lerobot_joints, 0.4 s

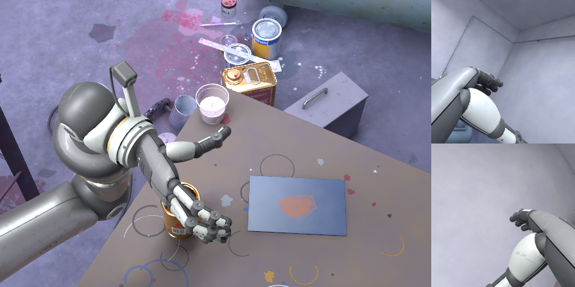R joints 69 12 20 126 102 79 -108, 350 -532 613, 45 -89 -8, -88 -45 13, 81, tips 12 -28 92, 18 106 93, 3 107 94, -11 106 92, -24 101 75. L joints 80 -3 -26 114 25 -79 92, 518 -112 656, 25 -95 -16, -92 -19 -35, 81, tips 13 10 103, 18 -89 104, 3 -89 105, -11 -90 102, -24 -88 86. Torso joints 272. Camera -14 -712 1323, 47 26 -84, 47 -88 -1
{"right_j1.pos": 69.1, "right_j2.pos": 12.3, "right_j3.pos": 19.9, "right_j4.pos": 125.6, "right_j5.pos": 101.9, "right_j6.pos": 78.9, "right_j7.pos": -108.4, "right_grip.pos": 100, "right_thumb_x.pos": 12.5, "right_thumb_y.pos": -28.4, "right_thumb_z.pos": 91.8, "right_index_x.pos": 17.7, "right_index_y.pos": 105.9, "right_index_z.pos": 93.5, "right_middle_x.pos": 3.2, "right_middle_y.pos": 107.3, "right_middle_z.pos": 93.7, "right_ring_x.pos": -10.6, "right_ring_y.pos": 106.2, "right_ring_z.pos": 91.7, "right_little_x.pos": -24.4, "right_little_y.pos": 100.5, "right_little_z.pos": 75.2, "left_j1.pos": 80.4, "left_j2.pos": -3.1, "left_j3.pos": -26.1, "left_j4.pos": 114.3, "left_j5.pos": 25.1, "left_j6.pos": -79.2, "left_j7.pos": 91.9, "left_grip.pos": 100, "left_thumb_x.pos": 12.6, "left_thumb_y.pos": 10.3, "left_thumb_z.pos": 103.3, "left_index_x.pos": 17.8, "left_index_y.pos": -89.0, "left_index_z.pos": 104.3, "left_middle_x.pos": 3.3, "left_middle_y.pos": -89.5, "left_middle_z.pos": 105.3, "left_ring_x.pos": -10.6, "left_ring_y.pos": -90.1, "left_ring_z.pos": 102.1, "left_little_x.pos": -23.6, "left_little_y.pos": -87.9, "left_little_z.pos": 85.7, "t1.pos": 271.7}

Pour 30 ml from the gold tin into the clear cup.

{"right_j1.pos": 61.0, "right_j2.pos": 12.9, "right_j3.pos": 16.0, "right_j4.pos": 124.3, "right_j5.pos": 102.6, "right_j6.pos": 86.0, "right_j7.pos": -101.3, "right_grip.pos": 100, "right_thumb_x.pos": 12.6, "right_thumb_y.pos": -23.8, "right_thumb_z.pos": 94.7, "right_index_x.pos": 17.7, "right_index_y.pos": 102.2, "right_index_z.pos": 95.7, "right_middle_x.pos": 3.2, "right_middle_y.pos": 103.3, "right_middle_z.pos": 96.7, "right_ring_x.pos": -10.6, "right_ring_y.pos": 103.1, "right_ring_z.pos": 94.0, "right_little_x.pos": -24.5, "right_little_y.pos": 100.3, "right_little_z.pos": 75.9, "left_j1.pos": 80.5, "left_j2.pos": -3.2, "left_j3.pos": -26.2, "left_j4.pos": 114.3, "left_j5.pos": 25.0, "left_j6.pos": -79.2, "left_j7.pos": 91.9, "left_grip.pos": 100, "left_thumb_x.pos": 12.6, "left_thumb_y.pos": 10.3, "left_thumb_z.pos": 103.3, "left_index_x.pos": 17.8, "left_index_y.pos": -89.0, "left_index_z.pos": 104.3, "left_middle_x.pos": 3.3, "left_middle_y.pos": -89.5, "left_middle_z.pos": 105.3, "left_ring_x.pos": -10.6, "left_ring_y.pos": -90.1, "left_ring_z.pos": 102.1, "left_little_x.pos": -23.6, "left_little_y.pos": -87.9, "left_little_z.pos": 85.7, "t1.pos": 271.8}
